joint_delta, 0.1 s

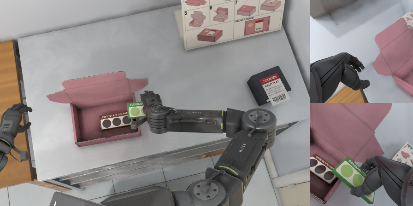R joints 49 50 -87 118 16 -66 88, 447 -141 136, 0 10 -99, 100 -5 0, 52, tips 12 5 105, 17 70 105, 3 70 105, -10 70 102, -23 67 92. L joints 1 71 -27 124 22 -23 54, 474 242 244, 35 -30 -89, -88 23 -42, 32, tips 12 -17 105, 18 -61 105, 3 -62 105, -10 -62 102, -23 -64 92. Torso joints 872. Base. Camera 83 -88 1402, 28 -7 -96, -23 -97 0

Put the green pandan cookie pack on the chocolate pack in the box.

R501418498470489478536485t500513499i500493499m500496499r500499500l500500500 L499500500499499501500501t500500500i500500500m500500500r500500500l500500500 B500500500
